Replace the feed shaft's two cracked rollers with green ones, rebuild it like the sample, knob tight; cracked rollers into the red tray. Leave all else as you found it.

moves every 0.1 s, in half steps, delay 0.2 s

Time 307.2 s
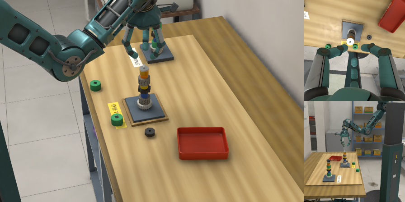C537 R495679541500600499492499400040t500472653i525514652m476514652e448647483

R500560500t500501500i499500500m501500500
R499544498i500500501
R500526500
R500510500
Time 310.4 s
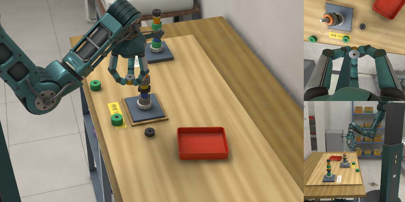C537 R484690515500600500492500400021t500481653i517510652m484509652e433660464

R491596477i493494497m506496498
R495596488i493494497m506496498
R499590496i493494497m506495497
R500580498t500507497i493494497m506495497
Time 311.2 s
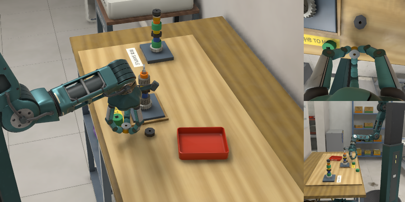C537 R482725509500600500492500400021t500481653i517510653m484509653e424664457

Ri496495498m503497499
R500498500i496495498m503497498
R500500500t500506498i496495498m504496498
R500510500i496495498m504496498
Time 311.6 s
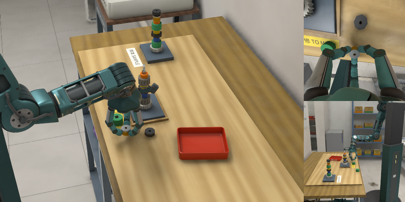C537 R482725509500600500492500400022t500481653i517510653m483510653e424664457

R500520500i496495497m503497498
R500522500i495495497m503497498
R500520500i495495497m503497498
R500514500i496495498m503496498
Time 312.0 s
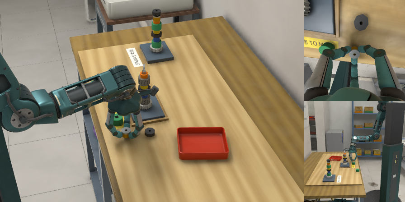C537 R482729509500600500492500400022t500481653i517510653m483510653e425664458

R500508500t500504498i497496498m503497499
Rt500501500i499499500m501499500
R500500500t500499500i501500500m499500500
Rt500499500i501501500m499501500
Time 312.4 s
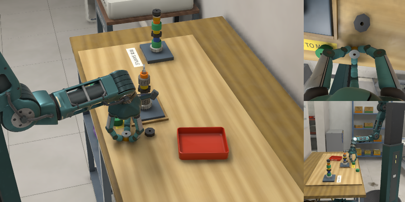C537 R482731509500600500492500400022t500481653i517510653m483510653e425663458

Rt500498500i502501500m498501500
Rt500498500i502501500m498501500
Rt500493500i505503500m495503500
Rt500492499i505503499
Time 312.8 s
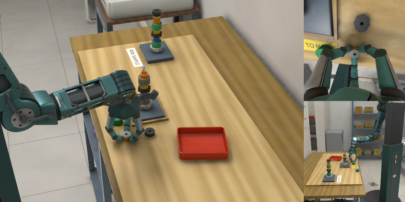C537 R482731509500600500492500400027t500478653i520511653m481511653e425663458

Rt500495499
hold
R500494500t500501500i500500501
R500482500i499500500
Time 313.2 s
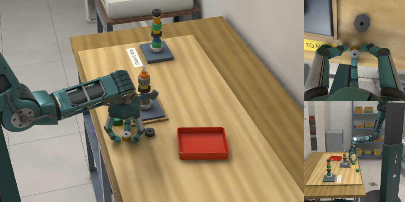C537 R482731509500600500492500400038t500472652i524514652m477513653e425663458

R500462500
R500438500
R500416500
R501404504
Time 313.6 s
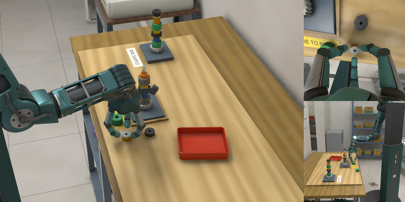C537 R482723509500600500492500400037t500473652i523513652m477513653e424664457

R504400511
R506398516
R510402525
R515406539
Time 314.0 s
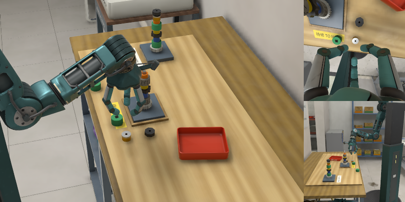C537 R483701511500600500492500400037t500473652i523513652m477513653e428662460

R520416552
R525428568
R528446579
R533464586
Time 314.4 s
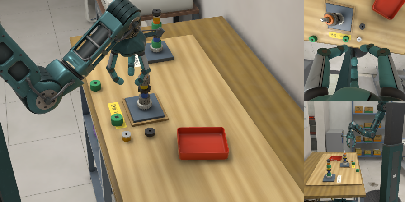C537 R487682522500600500492500400037t500473652i523513652m477513653e439656471

R530484581
R523504565
R516530543
R509560523
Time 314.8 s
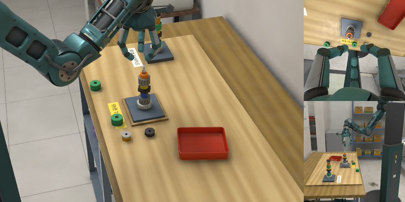C537 R494679541499600499492499400037t500473652i523513652m477513653e447647482

R504576507t500501500i499499500m503498499
R500572500t500505498i495497498m507496497
R498558500t500501500i499500500m502499499
R500540500t500503499i496498499m504497499
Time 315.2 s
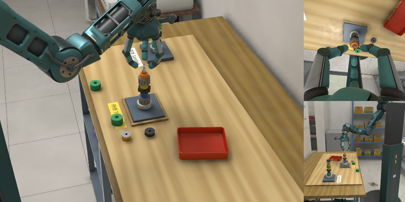C537 R495692543499600499492499400033t500475652i522513652m479512652e446648482

R500524500t500499501i501501501m497502501
hold
hold
Rt500501501i499500501m501500501
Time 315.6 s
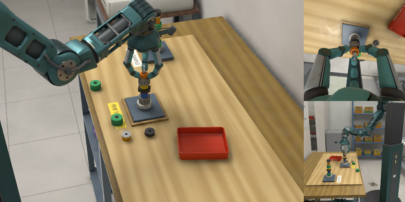C537 R495698543500600500492500400031t500476652i521512652m480512652e445649481

Rt500505500i496498500m503498500
Rm504498500
Rt500506500i495497500m504498500
Rt500505500i496498500m504498500
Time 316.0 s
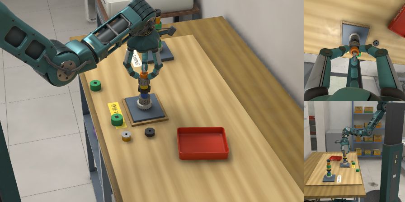C537 R495698543500600500492500400026t500479652i518511652m481511652e445649481

Rt500505500i496498500m504498500
Rt500501500i499499500m501500500
Rt500504498i495497498m505497498
Rt500506497i492495496m507496496
hold
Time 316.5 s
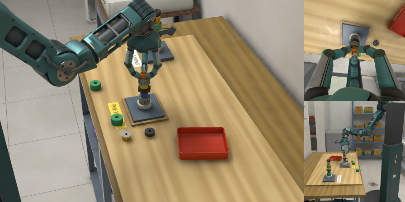C537 R495698543500600500492500400020t500482653i516509653m483510653e445649481

hold
R500488500
R500472500
R500446500
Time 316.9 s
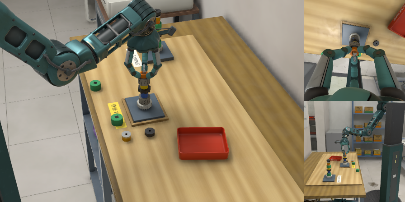C537 R495698543500600500492500400019t500483653i515509653m484509652e445649481

R500428498
R501430494
R503444486
R510466457
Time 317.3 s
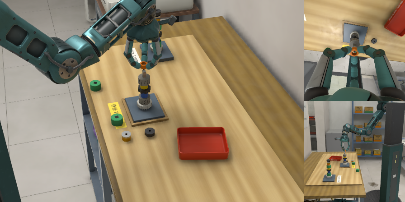C537 R495685543500600500492500400019t500483653i515509653m484509652e447647483

R518488424
R521502404
R524506399
R524516401
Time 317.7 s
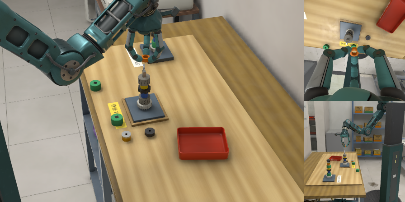C537 R498680531500600500492500400019t500483653i515509653m484509652e448650476

R520528406
R519544414
R519560422
R514578440
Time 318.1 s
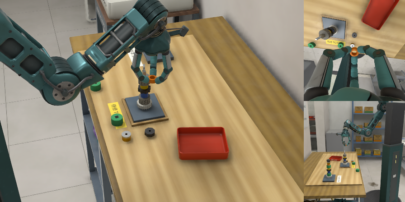C537 R502684509500600500492500400019t500483653i515509653m484509652e446655464

R511590455
R507598473
R503600486
R501594494
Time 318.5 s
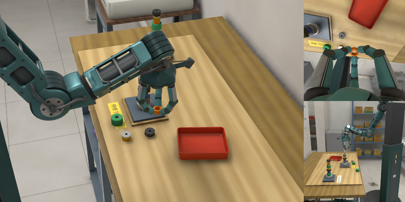C537 R505705497499600500492500400019t500483653i515509653m484509652e442658459

R500582498
R500560500
R500536500
R500516500
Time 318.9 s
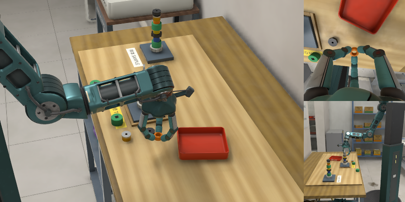C537 R505722496499600500492500400019t500483653i515509653m484509652e442658458

hold
hold
Rt500506497i493495496m505497498
R500500500
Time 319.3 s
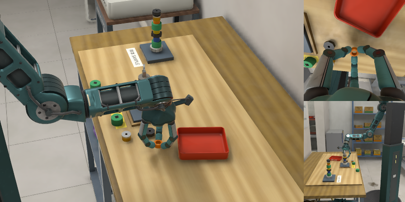C537 R506725496500600500492500400019t500483653i515509653m484509652e442658458

R500510500
R500520500
R498524500
R500520500i494495497
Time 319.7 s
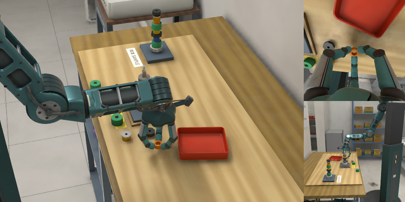C537 R505727496500600500492500400018t500483652i515509652m484509652e442658458

R500514500
R500508500t500504498i495497498m504497498
R500504500500502500500t500501499i498499499m501499499
R500502500t500499500i501500500m499500500
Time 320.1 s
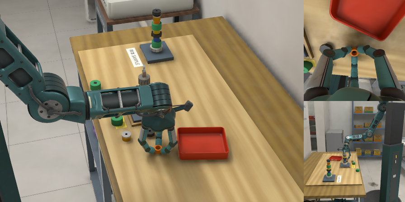C537 R505731496500600500492500400019t500483652i515509652m484509652e443657458

Rt500499500m499501500
Rt500498500i502501500m498501500
Rt500498500m498501500
Rt500494500i505503500m495503500
Rm496502500
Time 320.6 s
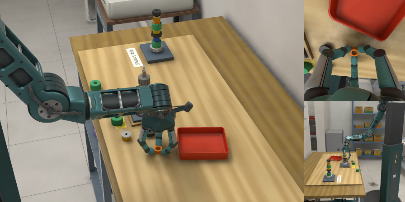C537 R505731496500600500491500400023t500480652i517510653m482510652e443657458

Rt500496500i504502500
Rt500498500
R500494500t500496500i504502500m496502500
R500480500t500493500i507504500m493504500
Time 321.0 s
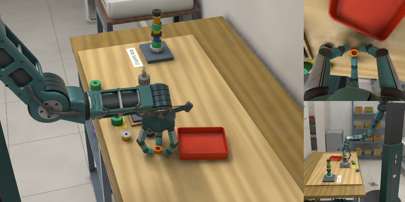C537 R506731496500600500491500400033t500475653i522513653m478513652e443657458

R498458500
R498430500t500496500
R499408504
R498396510
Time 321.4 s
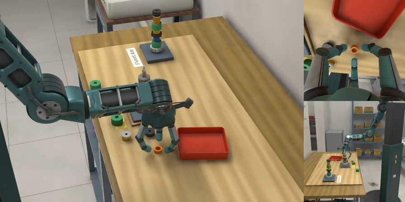C537 R505724496500600500491500400047t500468653i528516653m472516652e441658458

R495394519
R494396532
R491402547
R485414564
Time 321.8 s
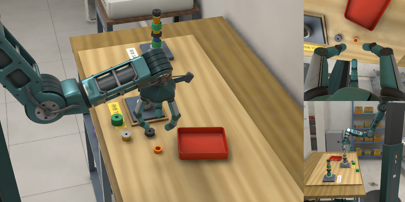C537 R504698500500600500491500400049t500467653i529516653m471517652e443657460

R481428580
R480444592
R478460600
R475476603
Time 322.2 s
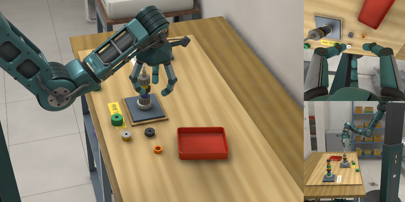C537 R501683514500600500491500400049t500467653i529517653m471517652e447653470

R476490599
R480508586
R485530562
R492560533
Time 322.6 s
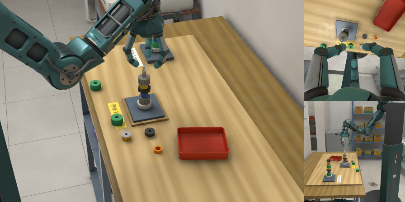C537 R496679536499600499491499400049t500467653i529517653m471517652e448647481

R497578512t500502500i498499500m502499500
R500578500t500505498i494496498m506497498
R500564498t500501500i498499500m501499500
R500544498
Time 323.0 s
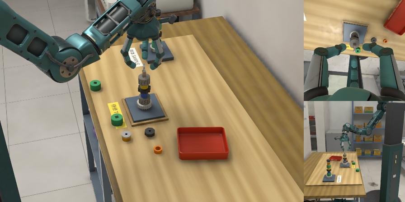C537 R495693543499600499491499400047t500468653i528516653m472516652e446649482

R500528500i502501501
hold
hold
Rt500502500i498499500m501499500
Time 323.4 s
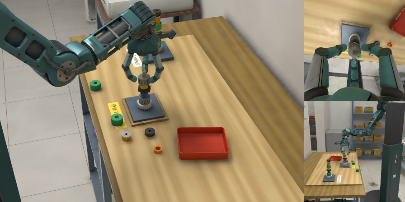C537 R495702543500600500491500400045t500469652i526515653m473516652e445649481

Rt500505500i495497500m504498500
Rt500505500
Rt500505500i495497500m504498500
Rt500505500i495497500m504498500
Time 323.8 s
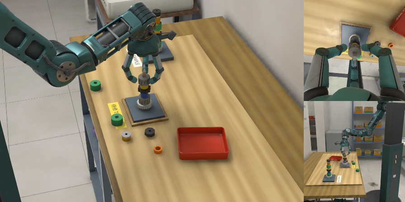C537 R495702543500600500491500400037t500473653i523513653m476514652e445650481

Rt500505500i498499500m504498500
Rt500500499i500500499m504498500
Rt500503499i495497498m503498499
Rt500505498i492496497m504498498
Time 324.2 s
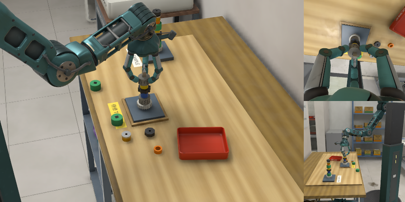C537 R495701543500600500491500400033t500476653i521512653m478513653e445650481

hold
Ri494496498m504498498
hold
hold
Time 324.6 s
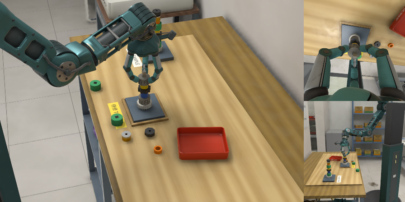C537 R495702543500600500491500400032t500476653i521512653m479512652e445650481

R498486500
R500468500
R500442500
R500418498
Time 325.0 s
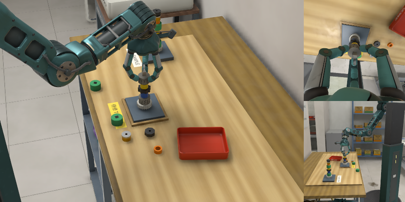C537 R495698543500600500491500400032t500476653i521512653m479512652e445649481

R501410496500502500500
R506418493500504500500t500505498i493496497m505497498
R519446482500510500500t500506498i493495497
R532472469500518500500t500505498i493496497
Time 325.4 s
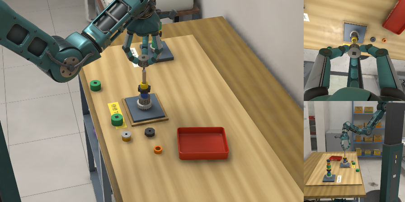C537 R496679542500600501488501401031t500476653i521512653m479512652e448647483

R546490455500528500500i494496497m504498498
R557500444498534500500
R560504438498536500500i495496498
R560502438500538500500i495496498
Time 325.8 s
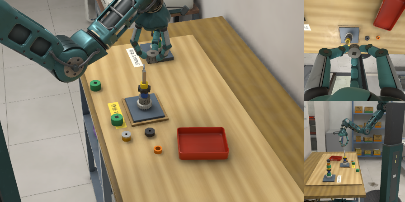C537 R505677533500600500470500405031t500476653i521512653m479512652e451646480

R562502439500538500500
R562506439500536500500
R560516438500536500500
R560530438498536500500
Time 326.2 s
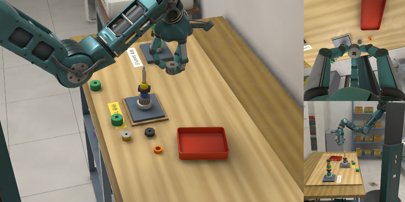C537 R518678519500600500444500417032t500476652i521512653m479512652e456646474

R557552444499534498500
R549572450500530498500i494496497m505497498
R536590463500522500500t500506498i493495497
R522600476499514498500i492495497m506496498
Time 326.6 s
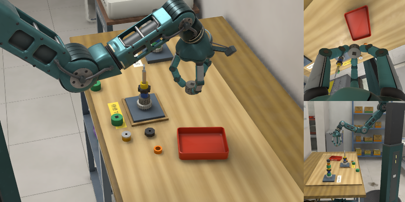C537 R531689506499600500425500434031t500476652i521512653m479512652e459645469

R511600488499508498500
R503592495
R500566500
R500540500
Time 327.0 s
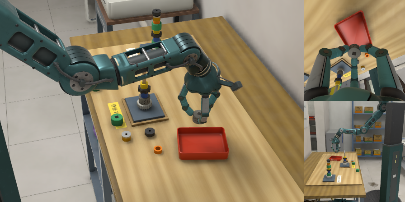C537 R534710503499600499420499440031t500476652i520512653m479512652e459645468

R500518502
Rt500505499i495496498m504498499
Ri495496498
Ri495496498
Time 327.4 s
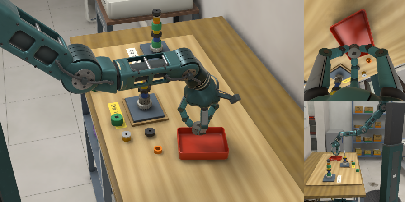C537 R534715503500600500420500440031t500476653i521512653m479512652e460645468

R500502500t500505498i495496498
R500512500
R498522501
R498536501
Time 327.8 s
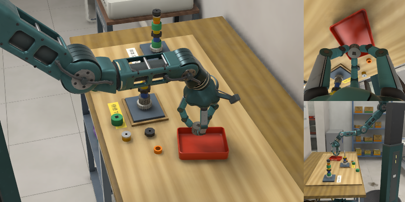C537 R534717503500600500420500440032t500476653i521512653m478512652e460644468

R500544502
R500540502
R500528500i494495498m506497498
R500516500i494496498m505497498
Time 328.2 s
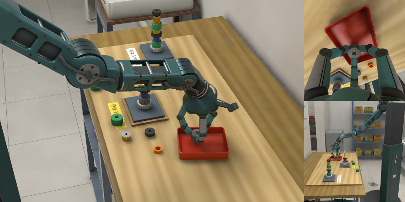C537 R534725503500600499420499440032t500476653i521512653m478512652e464641470

R500508500t500503499i496497499m503498499
Rt500501499i499499499m501499499
R500500500502502500500t500499500i500500499m499500500
Rt500499500i501501500m499501500
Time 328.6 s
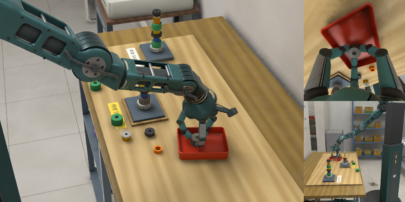C537 R534727503500600499420500440032t500475653i521512653m478512652e466638471

Rt500498500i502501500m498501500
Rt500498500i502501500m498501500
Rt500495500i504502500m496502500
Rt500497500m498501500
hold
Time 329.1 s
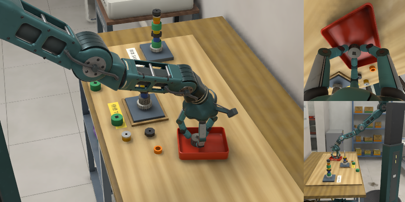C537 R534727503500600500420500440037t500473653i523513653m476514652e466638471

R498496500t500498499i502501499m498501500
R498486500500498500500t500495499i504502499m496502500
R500468500500494500500t500496500
R500442500500492500500
